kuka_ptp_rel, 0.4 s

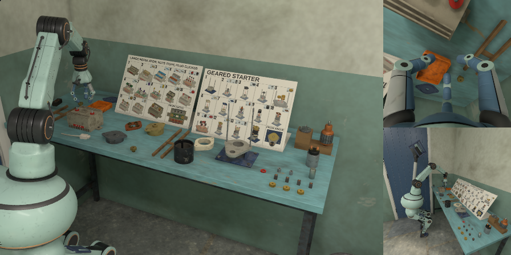R joints -25 31 81 -5 58 -59, 499 243 89, 0 2 -100, 6 100 2, 47, tips 0 -35 147, 26 15 147, -26 15 147. Torso joints 181. Base. Camera -837 -961 783, 81 38 -44, 43 -90 1

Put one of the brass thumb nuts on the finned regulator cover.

PTP_REL {A1 -1.97, A2 7.63, A3 -12.15, A4 -0.73, A5 5.48, A6 1.95}
GRIP(35.8)
SET_thumb({thumb_x 0.0, thumb_y 1.8, thumb_z -1.1})
SET_index({index_x -3.5, index_y -2.2, index_z -1.8})
SET_middle({middle_x 4.2, middle_y -3.0, middle_z -1.8})
